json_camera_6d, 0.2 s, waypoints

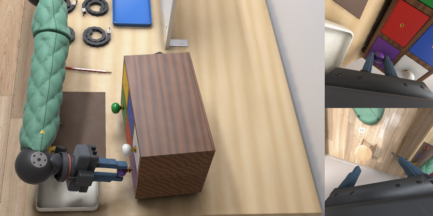R -664 -154 1061, -11 60 80, 79 -44 43, 110. L -104 155 1314, 90 12 42, 33 -81 -49, 28. Camera 1222, 10 -60 -80
{"right": {"position": [-0.664, -0.154, 1.061], "rotation": [-0.610, -0.671, 0.421, 0.785, -0.441, 0.435], "gripper": 0.110}, "left": {"position": [-0.104, 0.155, 1.314], "rotation": [-0.283, -0.577, 0.766, 0.331, -0.808, -0.487], "gripper": 0.028}}

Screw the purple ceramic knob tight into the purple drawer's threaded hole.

{"right": {"position": [-0.664, -0.153, 1.061], "rotation": [-0.610, -0.671, 0.422, 0.785, -0.442, 0.434], "gripper": 0.110}, "left": {"position": [-0.104, 0.155, 1.313], "rotation": [-0.110, -0.876, 0.470, 0.427, -0.469, -0.774], "gripper": 0.025}}
